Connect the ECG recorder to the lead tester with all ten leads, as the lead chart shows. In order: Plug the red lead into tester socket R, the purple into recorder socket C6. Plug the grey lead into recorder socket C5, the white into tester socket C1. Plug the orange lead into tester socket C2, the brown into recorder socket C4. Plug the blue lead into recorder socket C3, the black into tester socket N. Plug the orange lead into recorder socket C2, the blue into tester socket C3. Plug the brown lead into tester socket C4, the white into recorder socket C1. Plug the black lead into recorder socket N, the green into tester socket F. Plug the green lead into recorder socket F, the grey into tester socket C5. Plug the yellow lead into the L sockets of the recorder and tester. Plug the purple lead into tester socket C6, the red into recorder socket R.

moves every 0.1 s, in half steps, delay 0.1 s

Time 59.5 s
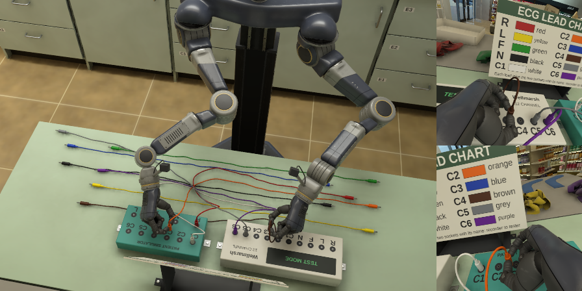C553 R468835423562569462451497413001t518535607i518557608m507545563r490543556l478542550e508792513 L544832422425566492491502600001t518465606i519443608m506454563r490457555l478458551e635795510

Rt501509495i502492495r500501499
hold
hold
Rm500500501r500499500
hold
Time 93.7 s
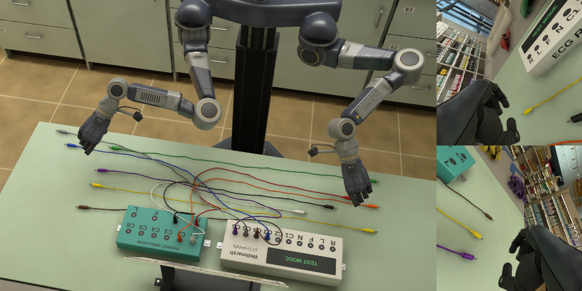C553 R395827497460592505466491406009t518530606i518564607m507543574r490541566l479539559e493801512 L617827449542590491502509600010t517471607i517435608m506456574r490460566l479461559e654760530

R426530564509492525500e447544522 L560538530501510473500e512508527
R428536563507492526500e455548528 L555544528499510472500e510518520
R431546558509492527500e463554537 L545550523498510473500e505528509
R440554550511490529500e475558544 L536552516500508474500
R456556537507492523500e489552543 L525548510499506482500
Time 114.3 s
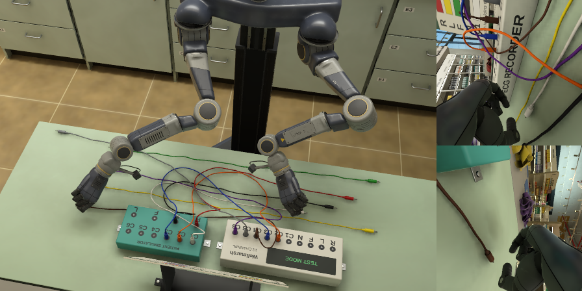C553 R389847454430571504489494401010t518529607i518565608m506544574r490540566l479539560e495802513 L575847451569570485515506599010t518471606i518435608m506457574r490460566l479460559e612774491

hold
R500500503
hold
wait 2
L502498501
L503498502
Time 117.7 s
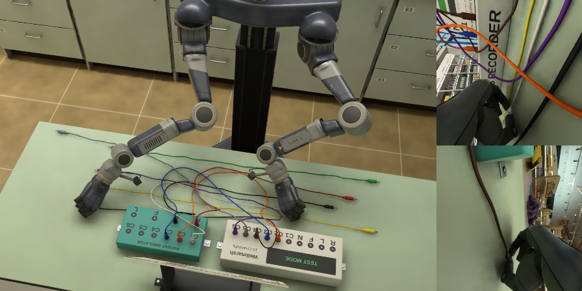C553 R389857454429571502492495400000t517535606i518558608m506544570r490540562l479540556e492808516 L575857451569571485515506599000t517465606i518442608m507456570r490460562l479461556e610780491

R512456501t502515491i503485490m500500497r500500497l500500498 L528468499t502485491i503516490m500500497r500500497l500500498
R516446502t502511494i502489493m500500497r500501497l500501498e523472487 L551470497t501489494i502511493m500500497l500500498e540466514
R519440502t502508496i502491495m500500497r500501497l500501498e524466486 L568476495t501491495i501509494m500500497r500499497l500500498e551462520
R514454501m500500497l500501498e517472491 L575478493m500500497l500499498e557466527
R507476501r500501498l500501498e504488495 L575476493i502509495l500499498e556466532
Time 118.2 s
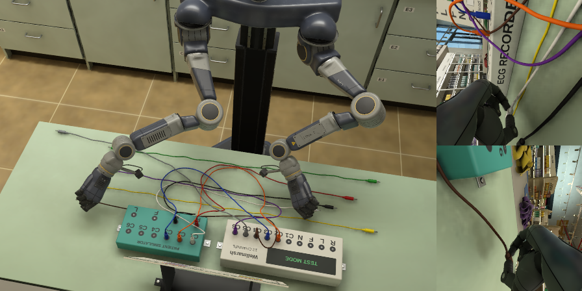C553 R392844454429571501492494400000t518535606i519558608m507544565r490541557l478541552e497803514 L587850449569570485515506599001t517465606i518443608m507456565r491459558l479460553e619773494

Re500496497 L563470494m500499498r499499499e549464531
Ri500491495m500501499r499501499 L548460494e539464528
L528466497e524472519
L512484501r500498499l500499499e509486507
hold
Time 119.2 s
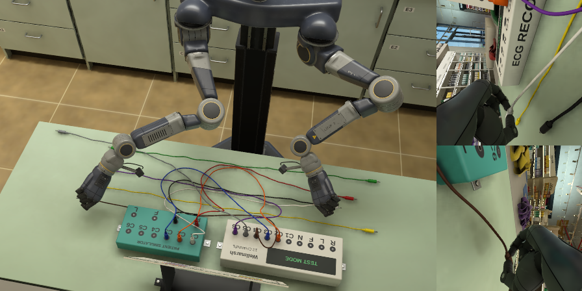C553 R393843453429571502492495400001t518535606i518557608m507545563r490542556l478542551e498801513 L600842447569571485515506599001t517465606i519443608m507455563r490457556l478458551e631763502

R530452514489506471500 L492446497498496532500
R544444515487508464500t501510494r500501500e519432479 L491440495499494537500t501490495i502510494e539468541
R550452517489508463500e521430483 L489448494499494537500t501491495e530476536
R554458515490508464500t501512493i502489493e521436489 L486454489499494537500
R558466513490508464500t501514492i503487492e527442495 L483460486499494537500
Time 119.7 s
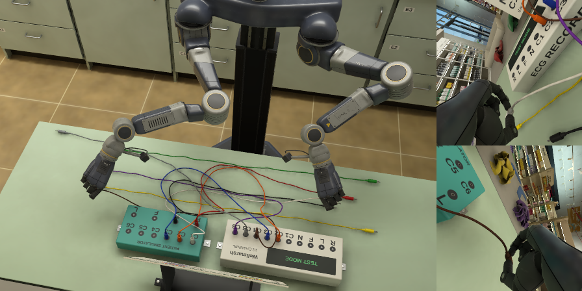C553 R404832456451587498484488402001t518535606i518558608m507545563r490542556l478542551e502789510 L597830446547587487508510599001t517465606i520443608m507455563r490457556l478458551e640757510

R563470511489510463500t501516491i503485491e524448499 L481466485499494537500
R564472510489510463500t502518489i504483489e524450501 L481470485499494537500
R563476507490508464500t502519488i504482488e523450503 L480476484499494537500
R562482503490508464500t502518489i504483489e518456504 L477478484499494537500
R557486499487508464500t501516490i503485490e512460501 L478482483499494537500
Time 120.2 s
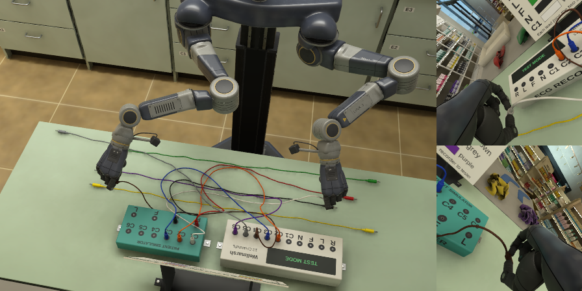C553 R423825458482598490471485405001t518535606i518557608m507545563r490543556l478542551e509774509 L590823441515598488498512599001t517465606i520443608m507455563r490457556l478458551e646758518

R553488494487508464500t501514492i503487492m500501499r500501499e508460503 L478486483499492537500
R550492488490508464500t501509495i502491495e502466501 L478490480497492536500
R546494483490508464500e497470500 L478492480496494538500
R540498478489508463500e491472498 L478496480497494539500
R534502473487508464500 L478500480499494537500t501490495
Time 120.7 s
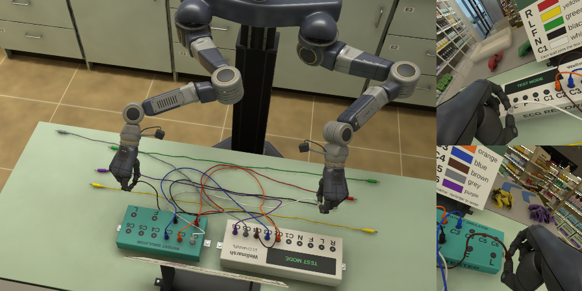C553 R438823454514597479459487410001t517535606i519557608m506546562r490543555l478542551e511764510 L583820435480597487488511599001t517465606i520443608m507455563r490457556l478458551e649766521

R528504468487508464500 L479502478499494537500t501491496i500509495
R520508465487508464500 L480506477497494536500
R515512461487508464500 L480512477497494536500
R512518459490508464500e457500487 L479516478499494537500
R506522457490508464500 L480520477499494537500
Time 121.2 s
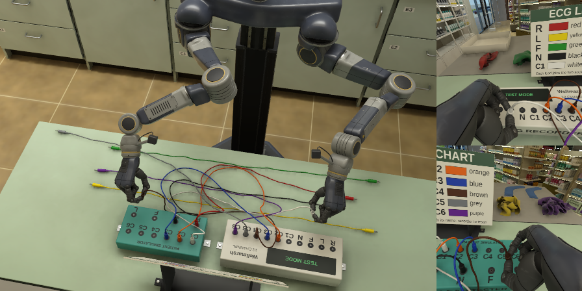C553 R446825443543584467448492415001t517535606i519557608m506546562r490543555l478542551e505761508 L576822428449584484479506598001t517465607i518443608m507455563r490457556l478458551e649780522

R502526456488508467500t501510495i501490494m500500501 L480524477497494536500e484552498
R499532456490506477500t502512494i502488493 L479532475497496526500
R498534458494504488500t502514492i503487491 L480536477499496517500
R499532466t502515491i501485490 L483534479
R500526477498502499500t503517490i500484489 L487528484
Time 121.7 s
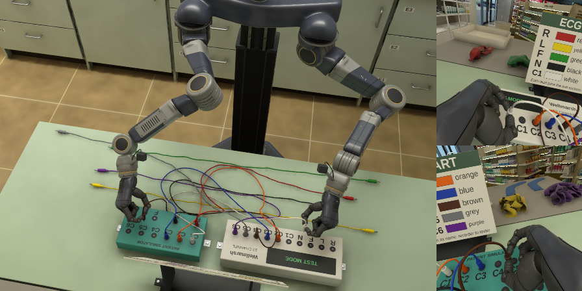C553 R447833430558570459443498418001t516536606i519558608m506546563r490543555l478542551e494766505 L570830421430569481474500597001t517465607i518443608m507455563r490457556l478458551e645793522

R499514489t503517490 L492514494
R498502499500500500500t502512493i502488493m500500499
R499498504t502509495i502491495
hold
hold
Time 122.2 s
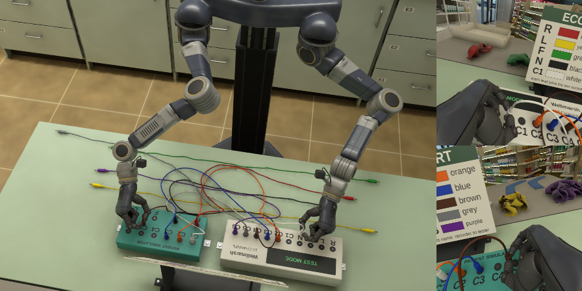C553 R447835428558570458443498418001t517535607i518557608m506546562r490543555l478542551e492770505 L569832419430569481474501596001t517465607i518443608m507455563r490457556l478458551e643796520

hold
hold
R499500502 L496498502
hold
hold
hold
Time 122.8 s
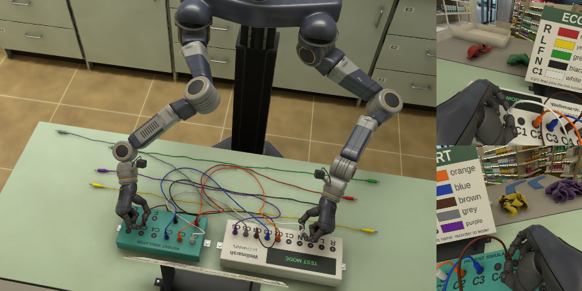C553 R447836427558570458443498418001t517535606i519557608m506546562r490543555l478542551e492770505 L569832419431569481474501596001t517465607i518443608m507455563r490457556l478458551e643796520

R516500492498500499500e503498500 L478498498499500502500
R530502481498500496500e509498502 L461500492499500504500
R532506479e506502499 L459504491499500504500
R524510483500500497500e503508500 L468508492499500504500
R515510491 L477510497498500503500
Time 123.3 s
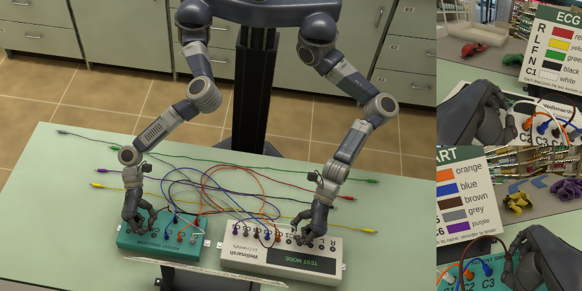C553 R453837423559569458443499418001t517535606i519557608m506546562r490543555l478542551e493769505 L562833417429567480474501597001t517465607i518443608m507455563r490457556l478458551e639797516

R508510499500500497500 L487510500e489506494
R503506502 L494506501
hold
R499500502
hold
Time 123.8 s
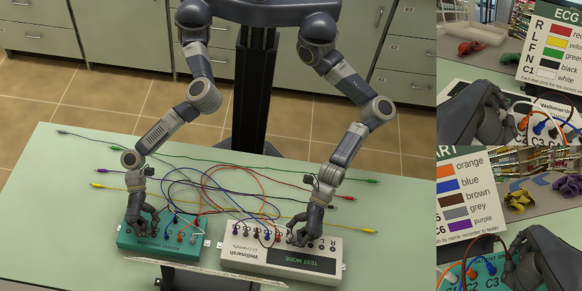C553 R455839422560568458443500418001t517535606i519557608m506546562r490543555l478542551e493771505 L559835416428566480474501597001t517465607i518443608m507455563r490457556l478458551e637799515

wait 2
R499498502 L499498504
R499498502499500502500
R499502502 L499500504501500498500
R499504502 L500502503
R499504502 L499504502
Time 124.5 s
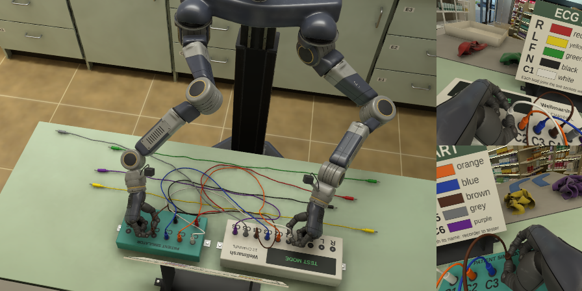C553 R455839422560568458443499418001t517535606i519557608m506546562r490543555l478542551e493771505 L560836416428567480474501597001t517465607i518443608m507455563r490457556l478458551e637799515

R499506502 L499506502
R499510504 L498508503
R499510504 L499510504
R499512502 L498512503t501490495i502510494
R499514502t501511494i501489494m500500501 L499516502t501488493i503512492
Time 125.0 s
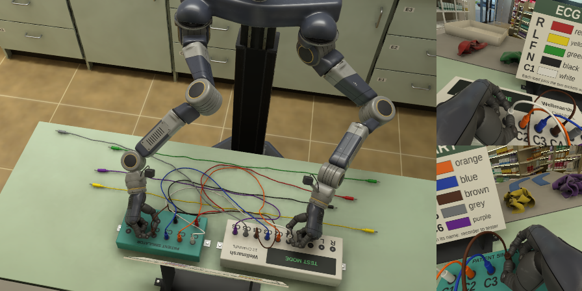C553 R455841422560568457443499418001t518535606i519557608m506546562r490543555l478542551e493773505 L560837417428567480474501597001t517465606i518443608m507455563r490457556l478458551e637800515

R500516503t501513493i502488493 L499518502t501486492i503514491
R502514501t501515491i503486491 L496514502t501484491i503515490
Rt501517490i503484490 L498512503t501482489i504517489
Rt501518489i502483489 Lt501480488i503518488
R500508500t502519488i503482488 Li503518488
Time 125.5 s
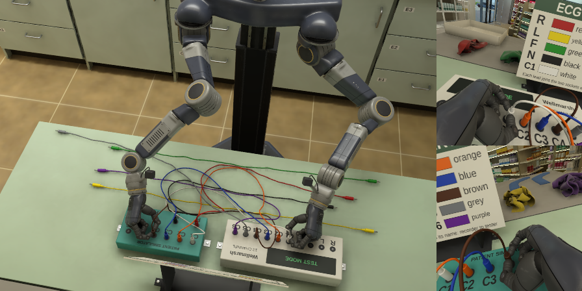C553 R455843422560568457443499418001t519535606i520557608m506546563r490543555l478542551e492774505 L560839417428567480474501597001t518465606i519443608m507455563r490457556l478458551e636801516

hold
Rt501520488
hold
hold
R500504503t500511494i502490495 L499506502t500489495i501510495
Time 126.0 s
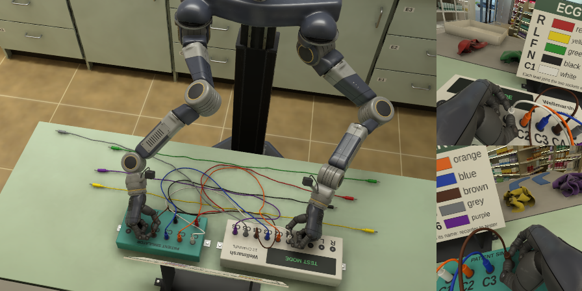C553 R455843422560568457443498418002t519535607i518557608m506546563r490543555l478542551e492774505 L560839417428567480474501597001t518465606i519443608m507455563r490457556l478458551e636801516

R499502504t500500499i500499500 L500500503t500499500i500501500
Rt500498500i500501500 Lt500502500i500499500
R500500503502500501500t500497501i499503500 L499500504501500498500t500503501i500497500
R502498501507500511500t500496502i499504500 L498498503504500488500t500503500i500497500
R502494501512500520500t500498500i500503500 L496494502506500477500
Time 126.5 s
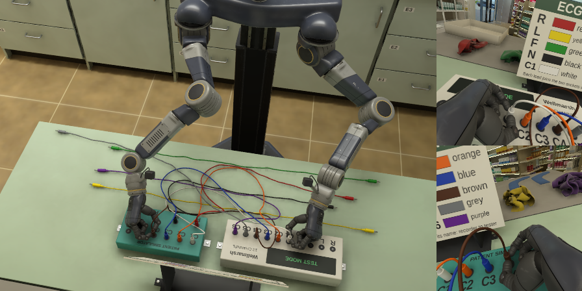C553 R454843422560568458443499418004t519533607i518558608m506546563r490543555l478542551e493774505 L560839417429567480474501597003t518467607i519442608m507455563r490457556l478458551e637801516

R502492501517500524500i500502500m500499505r500499502l500499501 L496492502506500469500i500498500m500501504r500502504l500501503e489460466
R502492501519500525500t499501499m500499506r500498506l501498505 L498492503506500469500m500502507r500501503
R502492501517500526500m500500506r500498504l500498504 L498494503509500469500t499500500m500502507r500502507l501502506
R502494501516500525500m500500506r500499506l501498504 L496496502509500469500i499499500m500500506r500500504l500501503
R500496500516500525500m500499505r500499505l501499504e521500506 L497496500508500471500m500499505r500500504
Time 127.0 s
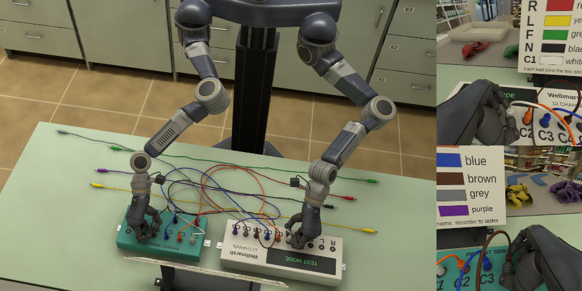C553 R454842422543585470443499418007t518532607i518562608m506545569r490541560l478540555e501772507 L560839417448584486474501597005t518469606i519439608m507458569r490458560l478460554e634792508

R500496500517500526500r500499505l501500504 L496494502508500471500r500500502l500500502
R503494500517500526500r500500502 L496494502509500469500r500500502
R503496500515500522500m500500501r500500501 L496496502508500471500e465464467
R500498503509500515500 L498498503504500482500r500501501l501500501
R499498504503500505500 Lr500501501l501500501
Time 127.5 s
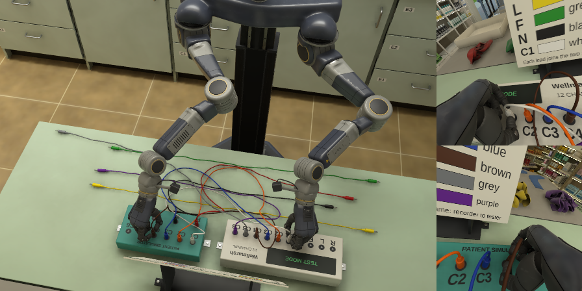C553 R454842422522596484443499418006t518532607i518562608m507544574r490540565l479539559e507773509 L561838417474596493474501597006t517468606i518438608m507457574r490459565l478460558e626782499

Lr500501501
R499498502 Ll500501501
hold
Rt499504500i500496500 Lt500496500i501505500
R498502503t499505500i500495500 Lt500495500
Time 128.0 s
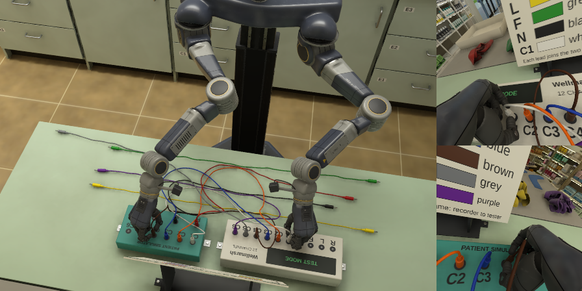C553 R454842422519597486443499418006t518532607i518562608m507544574r490540566l479539559e507774509 L561838417476597493474501597006t517468606i518438608m507457574r490460566l479461559e626781499

R496504502t500504500i501495500 L499500502i501505500
Rt500498500i501495500 Lt500502499i500501499
Rt501502498i501496498 Lt501495496i501507495m500500499r500500499l500499499
Rt501511493i502490493m500500497r500500498l500500498 Lt502487492i503514491m500500497r500500497l501500497
Rt502519489i503486489r500500497 L499498502t503481489i504517489l501499497
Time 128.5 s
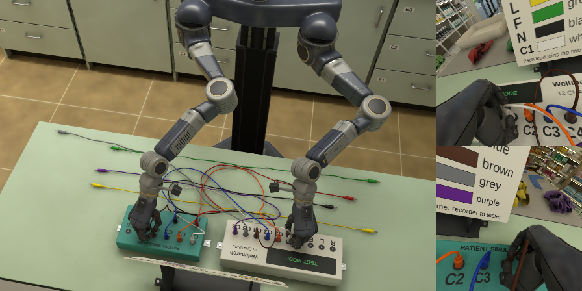C553 R454842422519597485443499418002t518533606i519556608m507544574r490540566l479539559e507774509 L561838417476597493474501597001t518466605i518443607m507457573r490460565l478461559e626781499

Rt502520489i503484489m500500497l501500497 Lt502482490m500500497r500500497
Rt502521488i503482488m500500497r500500497 Lt502481489i504518488m500500497r500500497l501500498
R498504503m500500497r500500497l501501498 L498504503m500500497l500500498
R499510504m500500497l500500498 L499508504m500500497r500500497l500500498
R499514504m500500497r500500497l500500498 L499512504
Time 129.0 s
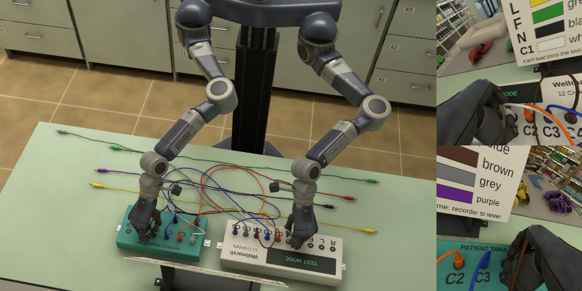C553 R454842422519597485443499418001t518534606i519556608m507544569r490540561l479540555e507774509 L561838417476597492474501597000t518465606i519442608m507456568r490460561l479460555e626782499

R499516504 L499516504501500498500t502482489m500500497r500499497l500499498
R499520504m500500497r500501497l500501498 L499520504
R499524504 L498522503m500500497l500499498
R499526504 L498524503m500499498r499499498
R499528504t502520489m500501498r500501499l500501499 L498524503
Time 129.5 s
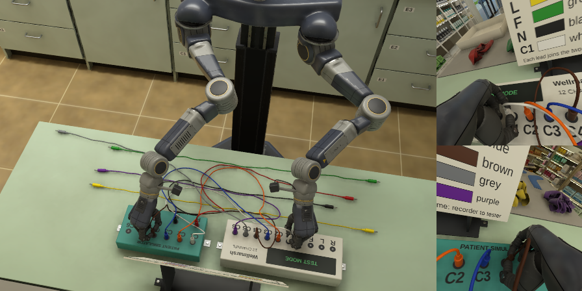C553 R454843422519597484443498418001t518534606i519557608m507544564r490541557l479540552e507775509 L561839417476597492474502597000t518465605i519442607m507456564r490459557l479459552e625782499

R499528504e496506499 L498524503
R499524504 L499520504m500499499r500498499l500499499
Rr499501499l500501499
L499520504
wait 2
R499512504t501511495i502490495 L499510504t501491495i502510495
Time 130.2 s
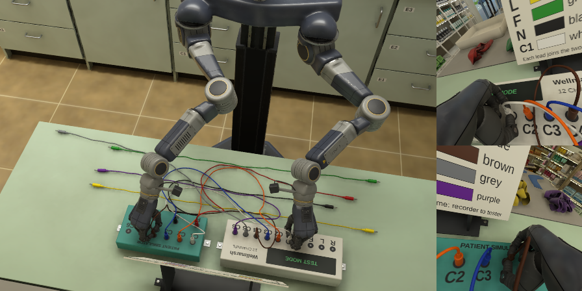C553 R454844422519597484443498418002t518534606i519557608m507545563r490542556l478542551e506775509 L561840417476597492475502597001t518465605i519442607m507455563r490457556l478458551e625783499

R498502503t500501500i500499500 L500502503t500501500i500501500
R500500503t499498500i499501500 L499500502t500502500i500499500
Rt499496501i498503500 Lt500503501i499497500
R498500503t499495501i499504500 L502498504t499504501i499496500
R496498505t500495500i499507500m500499503r500499502l500499502 L503496505i499496500
